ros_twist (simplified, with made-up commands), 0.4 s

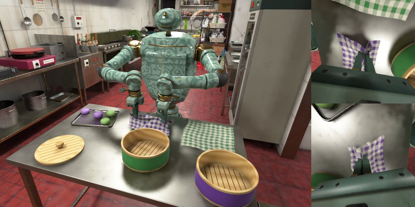R 512 -74 63, 0 0 -100, -100 6 1, 2. L 515 90 63, -2 0 -100, 100 -5 -2, 9. Base. Camera 1354 280 554, -87 -25 -42, -28 96 1

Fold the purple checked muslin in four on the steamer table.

right_twist: {linear: {x: 0.072, y: -0.004, z: 0.166}, angular: {x: -0.01, y: -0.02, z: 0.00}}
right_gripper: {position: 0.000}
left_twist: {linear: {x: 0.076, y: -0.002, z: 0.164}, angular: {x: 0.00, y: -0.02, z: 0.00}}
left_gripper: {position: 0.005}
cmd_vel: {linear: {x: 0.000, y: 0.000}, angular: {z: 0.000}}
